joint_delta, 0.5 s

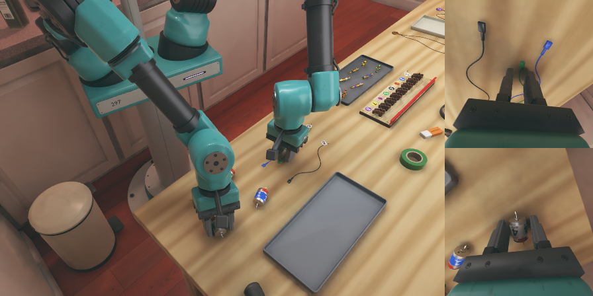R joints -12 60 100 -74 31 86, 716 -83 772, 27 -13 -95, -15 -98 10, 41. L joints 4 52 96 143 -38 -42, 611 182 770, -1 2 -100, -93 -37 0, 22. Camera 1091 -230 1445, -63 29 -72, 48 88 -6

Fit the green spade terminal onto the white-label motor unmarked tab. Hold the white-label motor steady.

L502508498495505502500
